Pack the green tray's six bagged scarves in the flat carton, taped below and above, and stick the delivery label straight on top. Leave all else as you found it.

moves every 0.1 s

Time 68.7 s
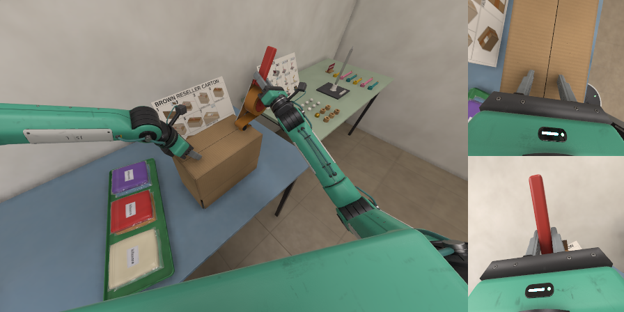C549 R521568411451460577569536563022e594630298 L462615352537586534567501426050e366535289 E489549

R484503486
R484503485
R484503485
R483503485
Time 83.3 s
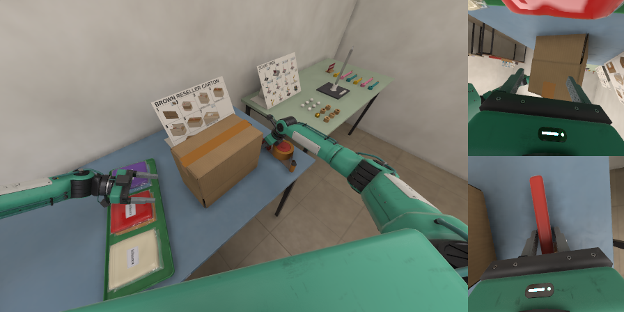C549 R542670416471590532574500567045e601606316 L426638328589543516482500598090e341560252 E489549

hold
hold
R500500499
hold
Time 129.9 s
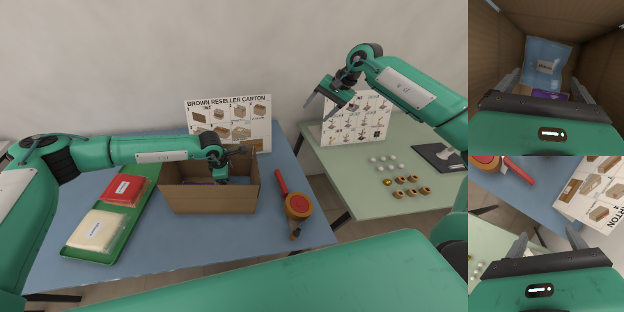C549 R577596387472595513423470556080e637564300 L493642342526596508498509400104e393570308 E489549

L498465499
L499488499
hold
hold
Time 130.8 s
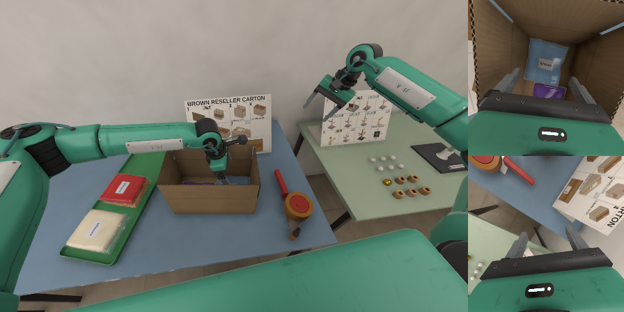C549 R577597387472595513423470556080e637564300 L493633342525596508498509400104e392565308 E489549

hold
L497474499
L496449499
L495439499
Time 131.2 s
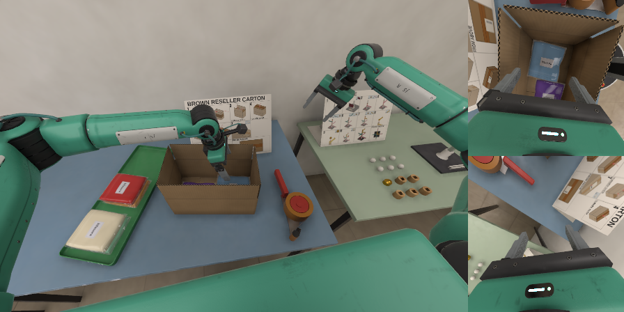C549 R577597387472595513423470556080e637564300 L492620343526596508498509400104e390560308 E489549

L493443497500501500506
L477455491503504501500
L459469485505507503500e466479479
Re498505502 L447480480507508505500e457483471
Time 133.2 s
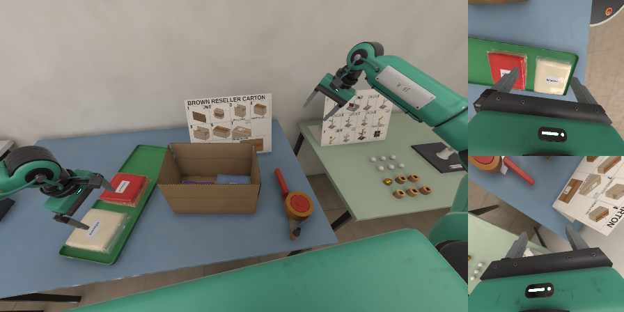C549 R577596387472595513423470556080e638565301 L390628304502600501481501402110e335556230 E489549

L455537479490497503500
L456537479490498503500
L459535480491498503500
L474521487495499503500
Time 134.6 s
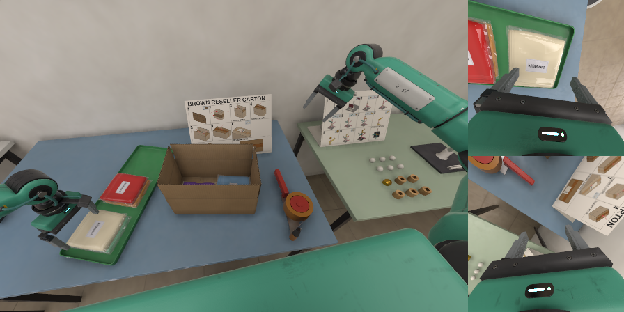C549 R577597387473595513423470556080e638565301 L372645295497599486484486402110e335559223 E489549

hold
L499517499
L499535499500501500500
L499539498
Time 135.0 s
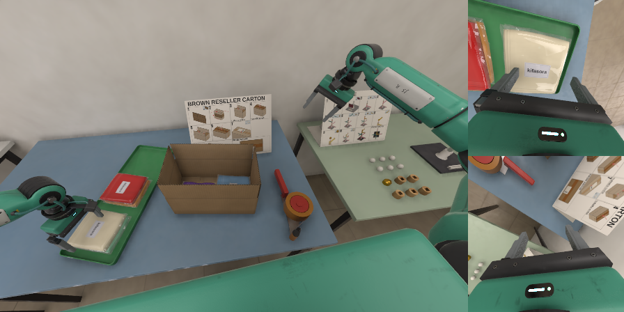C549 R577597387473595513423470556080e638565301 L371655295497599486483486402110e335561226 E489549

L499532499
L500526499
L500522498e502505513
L500515497
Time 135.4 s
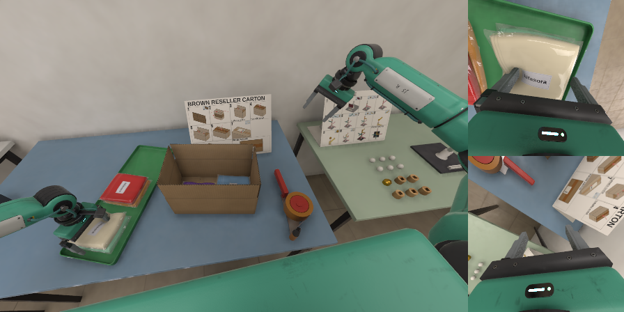C549 R577597387472595514423470556080e637565301 L371665296497599488483488402109e335564230 E489549

L499508498499500500478
L500506501
L500505505497500500460
L501505507
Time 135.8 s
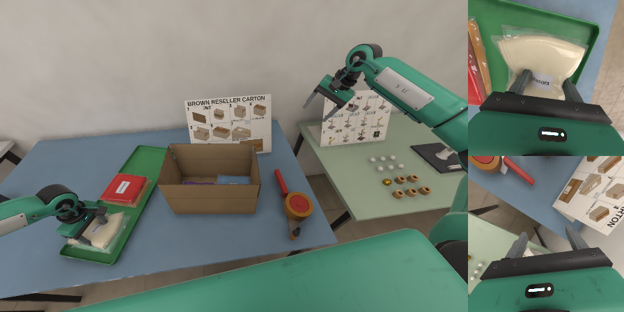C549 R577597387472595513423470556080e637565301 L371665298498599489483489402066e335564232 E489549

L502504508497500500490
L501504508497500500490
L501504508497500500490
L501504508498500501490
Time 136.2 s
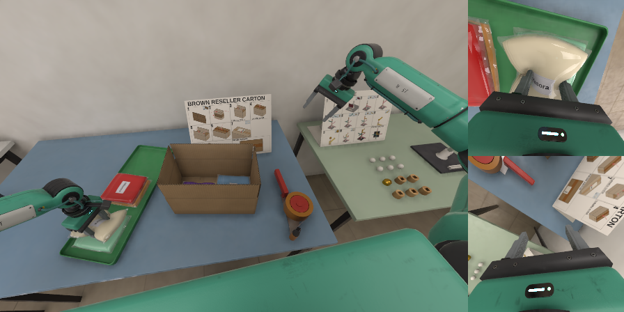C549 R577596387472595514423470556080e637565301 L372665303498599488483488402051e336565237 E489549

L501504506498500501490
L501504502498500500490
L500504499498500500490
L499504498498500500490
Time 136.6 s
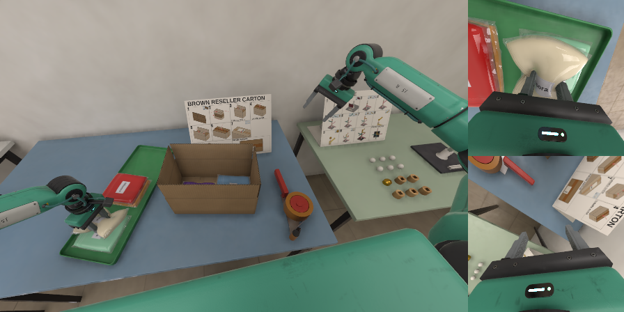C549 R577596387472595513423470556080e637565301 L373665305498599487483487402037e337565239 E489549

L499503497498500500490
L499503497499500500490
L499504497499500500490
L500504496498500500490
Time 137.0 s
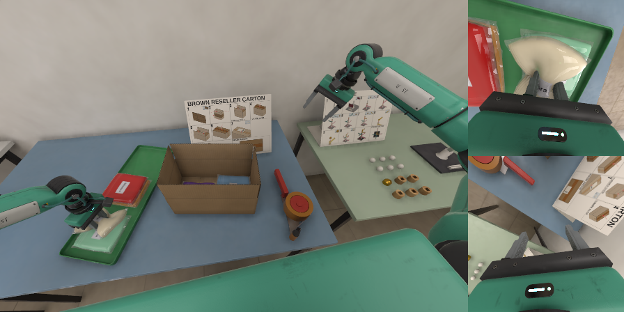C549 R577596387472595513423470556080e637565301 L373665305498599488483488402025e337565239 E489549

L500503496498500500490
L499503496498500500490
L499504496498500501490
L499504496498500501490
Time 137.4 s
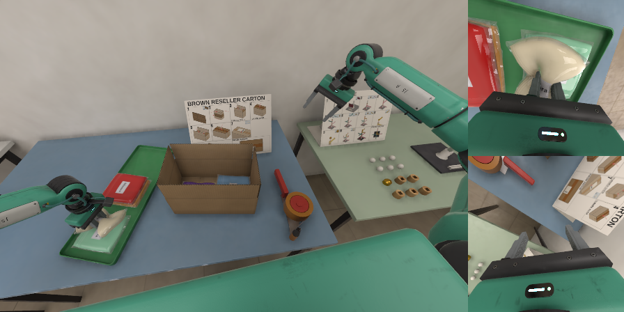C549 R577596387472595513423470556080e637565301 L373665305497599488483488402018e337565239 E489549

L499503496498500500490
L499503495498500500491
L499504495498500500492
L499504495498500500492
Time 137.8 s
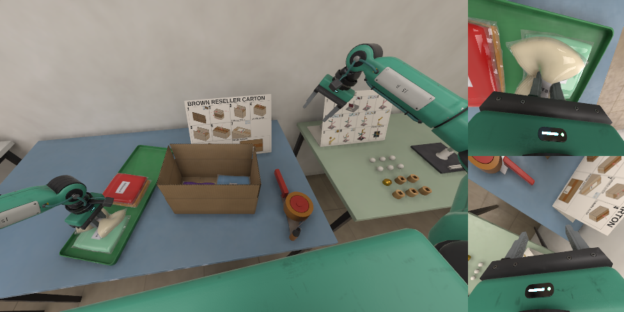C549 R577596387472595513423470556080e637565301 L373665305498599488483488402016e337565239 E489549

L499504496498500500492
hold
hold
L499503495
hold
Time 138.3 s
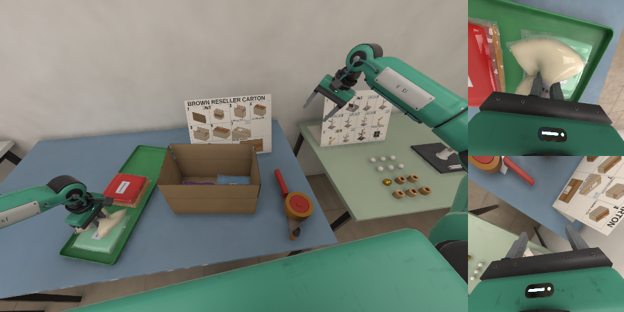C549 R577597387472595513423470556080e637565301 L373665305498599488483488402015e337565239 E489549

hold
hold
L499494494
L499483494
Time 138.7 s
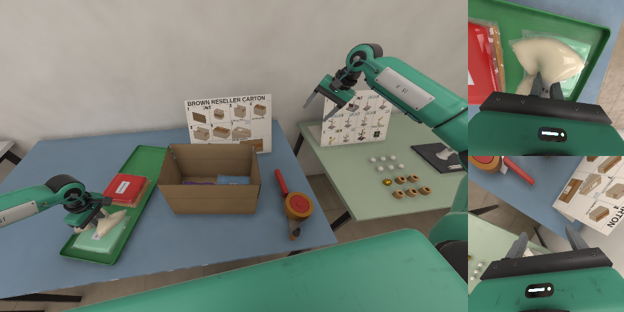C549 R577597387472595513423470556080e637565301 L373663305498599488483487402015e337565238 E489549

L499471494
L500460495
L500450496
L500443497e497483487
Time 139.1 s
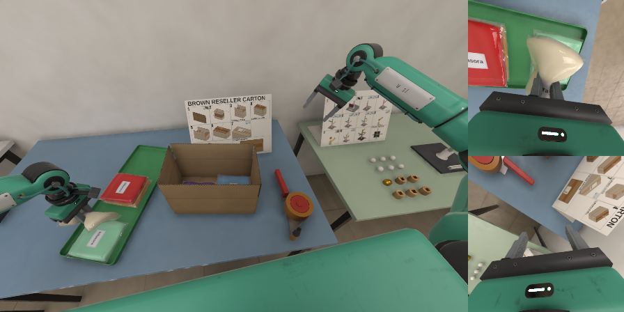C549 R577596387473595513423470556080e638565301 L372645303497599486483486402015e336560232 E489549

L502441498500500500500
L506442501502500500500
L519448508505501500500
L532455515509501500500
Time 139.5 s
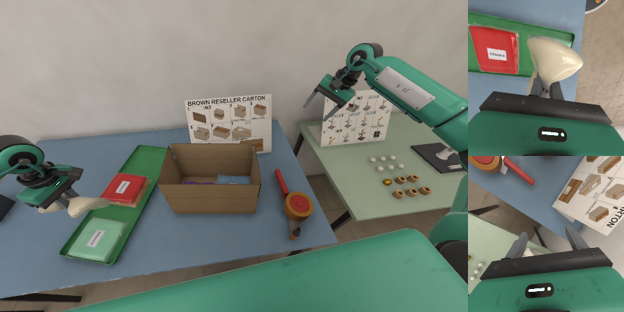C549 R577596387473595514423470556080e638565301 L378621306497600492483492402015e335555228 E489549

L540459520511501500500
L542461521511501500500
L543461521512501500500e505487528
L542461521512501500500e506483529
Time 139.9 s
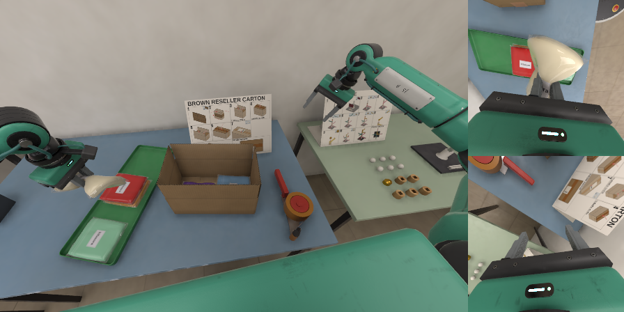C549 R577597387473595513423470556080e638565301 L396605315497599510482509402015e336551237 E489549

L542461521512501499500
L543461521512500498500
L543462521511500498500
L544466521510500498500
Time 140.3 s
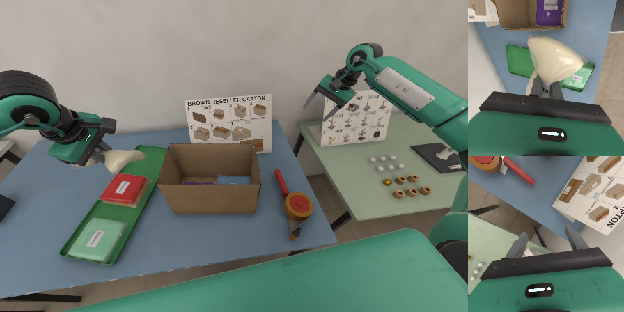C549 R577596387473595513423470556080e638565301 L415588325499597526481526405014e341543251 E489549

L548482522505499497500e522484546
L552498522500498497500
L554507522497497497500
L554510522497496496500
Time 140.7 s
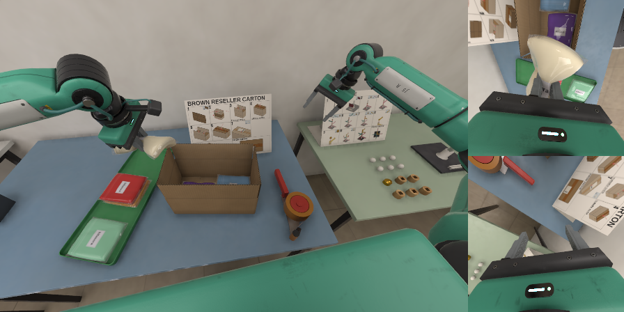C549 R577596387473595513423470556080e637565301 L438587334502597525486526404014e352538273 E489549

L553511522497495497500
L552511521497494499500e543499548
L552510522498493500500e550496546
L549510520498493501500
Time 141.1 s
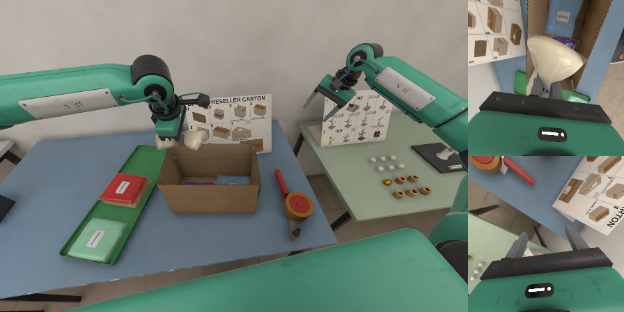C549 R577596387473595513423470556080e637565300 L461593344501598521496521402014e372537294 E489549

L530506512
hold
L497499498
hold
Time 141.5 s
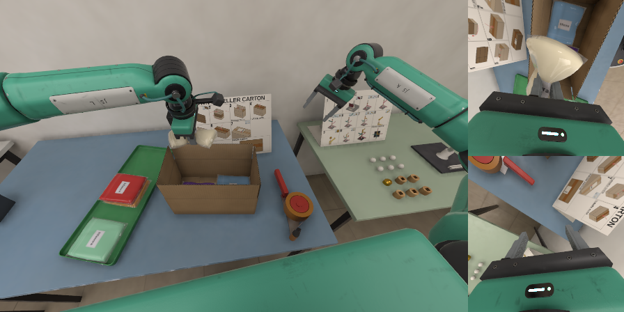C549 R577596387473595513423470556080e637565301 L466594346500598521498521402014e379538300 E489549

hold
hold
hold
hold
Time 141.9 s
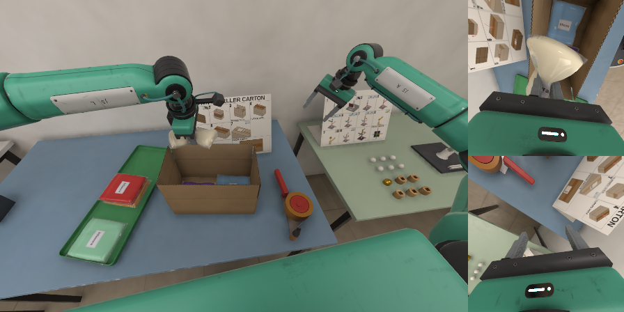C549 R577597387472595513423470556080e637565300 L466594346500598521498521402014e379538300 E489549

hold
hold
hold
hold
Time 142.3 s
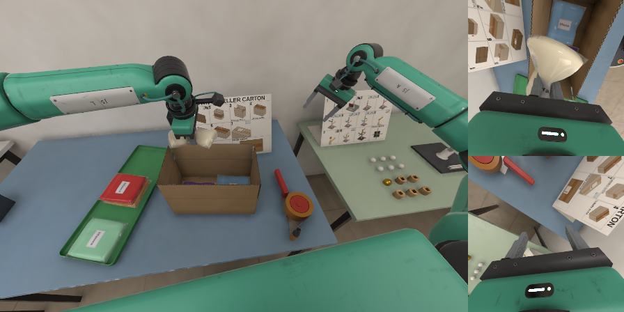C549 R577596387472595513423470556080e637565300 L466594346500598521498521402014e379538300 E489549

hold
hold
hold
hold
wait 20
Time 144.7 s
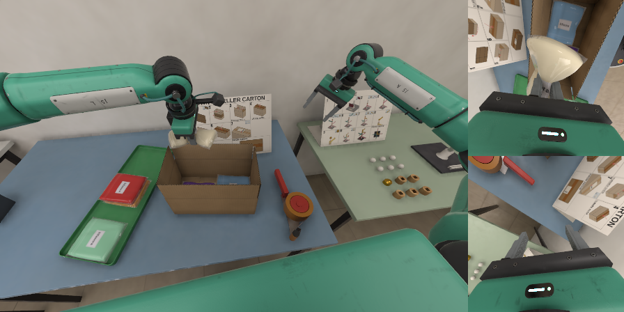C549 R577596387472595513423470556080e637565300 L466594346500598521498521402014e379538300 E489549

hold
L499520499
L499542499500499500500
L499551498
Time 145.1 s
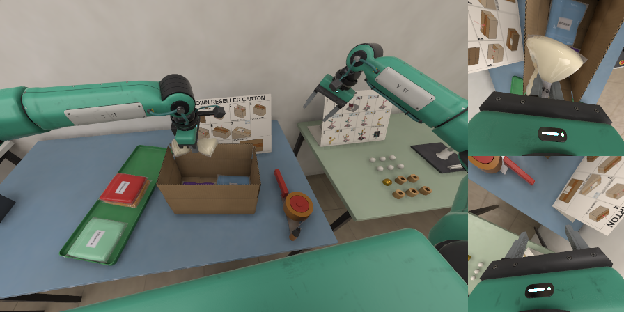C549 R577596387472595513423470556080e637565301 L466606346500598520498520402014e379542301 E489549

L498550498
L497549498
L496549498e501525502
Re498500503 L492548498e498524499
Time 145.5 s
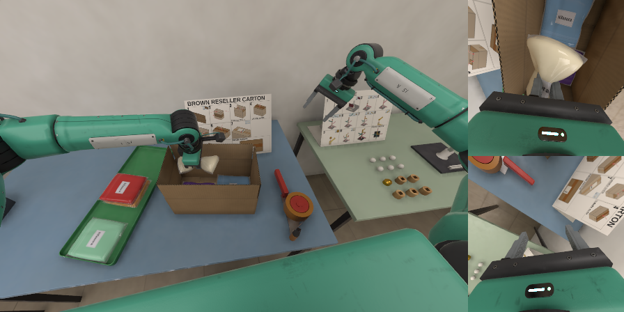C549 R577596387472595513423470556080e637565300 L465628346500598520498520402014e379554302 E489549

L488548499e495527496
L486547499e495527495
L486545498e496524495
L490538496e498521496
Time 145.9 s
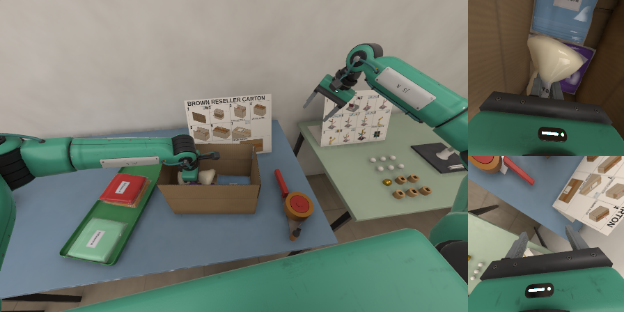C549 R577596387473595513423470556080e638564300 L459648346500598520498520402014e378565300 E489549

L494530496e499517497
L495526495e501515498
L496525495500500500540
L497515495497500500540
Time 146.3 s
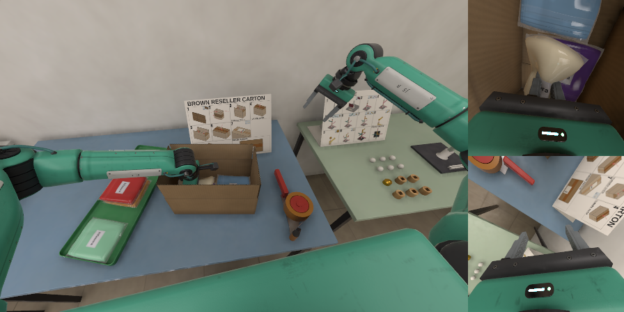C549 R577596387472595513423470556080e637564300 L458660344500598520498520402035e377572299 E489549

L498504496494500500540
L499498496492500500511
L500497496493500500540
L500497497496500500540
